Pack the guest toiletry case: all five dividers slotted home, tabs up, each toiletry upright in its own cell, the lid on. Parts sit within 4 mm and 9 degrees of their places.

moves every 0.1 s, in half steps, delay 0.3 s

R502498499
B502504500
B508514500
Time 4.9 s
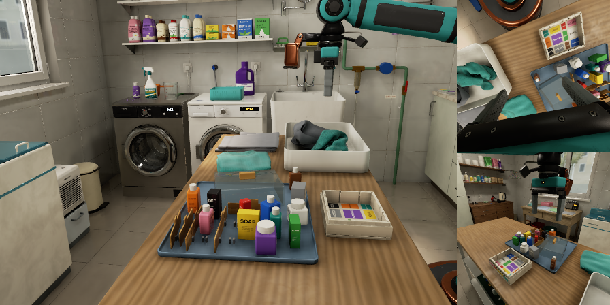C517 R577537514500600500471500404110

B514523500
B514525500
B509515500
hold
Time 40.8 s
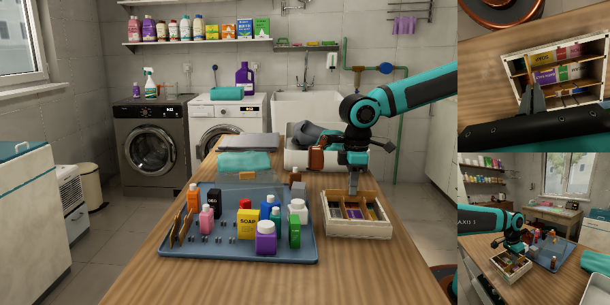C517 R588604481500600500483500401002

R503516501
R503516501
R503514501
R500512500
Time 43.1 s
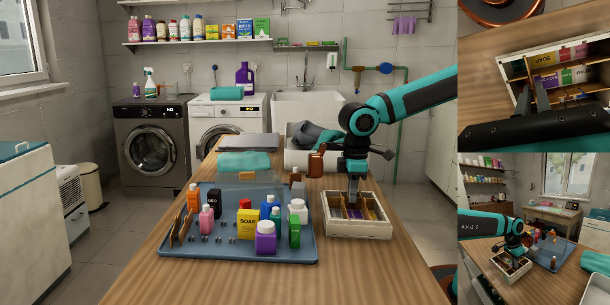C517 R588609481500600500483500401012

R404396478500528500500
R363424469500548500500
R337452462500562500500
R323476459500572500500
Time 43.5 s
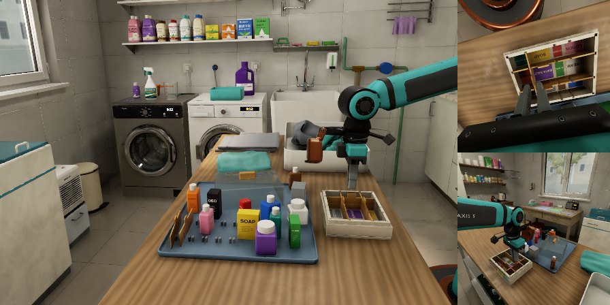C517 R586596480500600500482500402012

R316490457498576501500
R314496456498580501500
R314498457498580501500
R314498457500580500500
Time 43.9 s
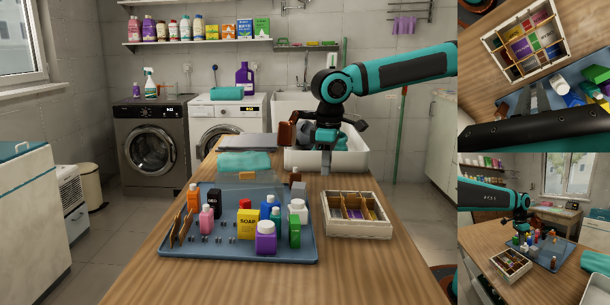C517 R564586475500600500456500410012

R316500457500580500500
R316500457501578502500
R316500457501578502500
R317500459499578503500
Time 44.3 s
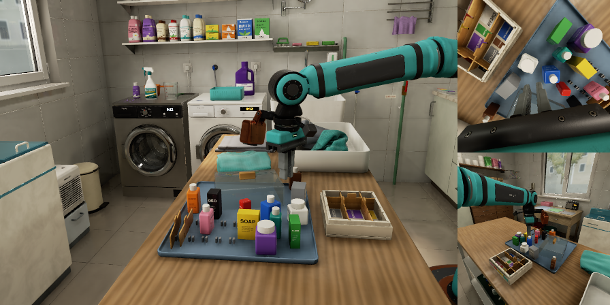C517 R536586468500600500424500435012

R317502459499578503500
R320506460498574501500
R331514462498564501500
R356524469500546500500
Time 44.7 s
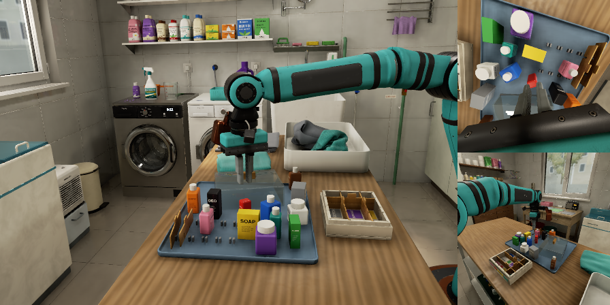C517 R508586462500600500404500471012

R393532477500528500500
R433530485
R466522493499506503500
hold
